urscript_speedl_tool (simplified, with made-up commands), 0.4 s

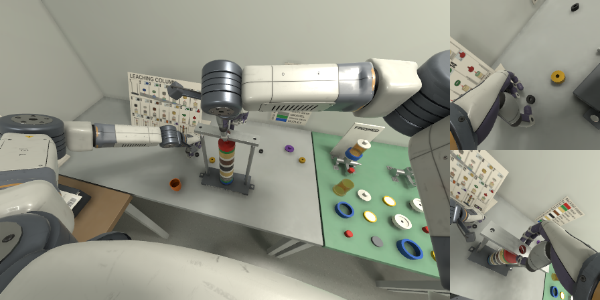R 7 343 348, 0 100 -1, 26 1 97, 31, tips 15 23 124, 24 68 125, 6 68 125, -10 43 56, -22 42 51. L -144 630 494, 0 100 0, -53 0 -85, 25, tips 16 -19 106, 16 -75 107, 6 -44 75, -10 -40 66, -22 -39 60. Base. Head 15 51. Camera 654, 0 78 63, 100 0 0

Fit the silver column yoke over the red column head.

right: speedl(in_tool([0.000, 0.000, 0.005, 0.00, 0.00, 0.00]), a=5)
right: rq_move(212)
right: set_thumb([0.000, 0.000, 0.000])
right: set_index([0.000, 0.000, 0.000])
right: set_middle([0.000, 0.000, 0.000])
right: set_ring([0.000, 0.000, 0.000])
right: set_little([0.000, 0.000, 0.000])
left: speedl(in_tool([0.000, 0.000, 0.000, 0.00, 0.00, 0.00]), a=5)
left: rq_move(187)
left: set_thumb([0.000, 0.000, 0.000])
left: set_index([0.000, 0.000, 0.000])
left: set_middle([0.000, 0.000, 0.000])
left: set_ring([0.000, 0.000, 0.000])
left: set_little([0.000, 0.000, 0.000])
set_base([0.000, 0.000, 0.000])
set_head([0.00, 0.00])
